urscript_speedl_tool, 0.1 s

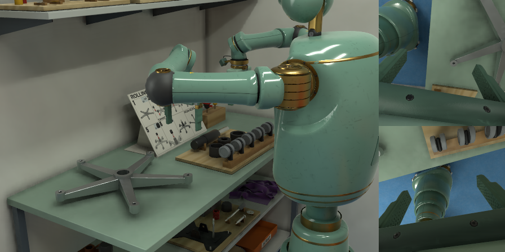R 182 450 1729, 0 100 -1, 58 1 81, 110. L -27 450 1429, 0 100 1, -79 0 62, 110. Base. Camera 750, -1 31 95, 100 2 0

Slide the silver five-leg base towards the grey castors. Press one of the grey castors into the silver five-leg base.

speedl(in_tool([0.000, 0.009, 0.068, 0.00, 0.00, 0.00]), a=5) # right
rq_move(0) # right
speedl(in_tool([0.000, 0.002, 0.064, 0.00, 0.00, 0.00]), a=5) # left
rq_move(0) # left
set_base([0.000, 0.000, 0.00])
